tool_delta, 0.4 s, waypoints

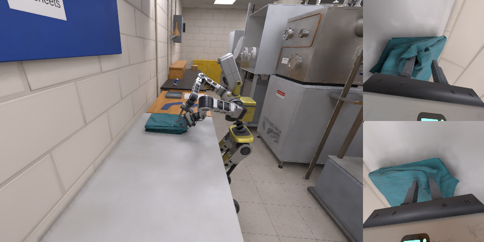R 23 583 1424, -46 89 3, 88 46 -8, 28. L -1 571 1224, -86 50 13, -50 -86 4, 42. Base. Camera 1501, 2 41 91, 100 -4 0

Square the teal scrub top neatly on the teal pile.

R501499493552496498501 L500500500 B500500500
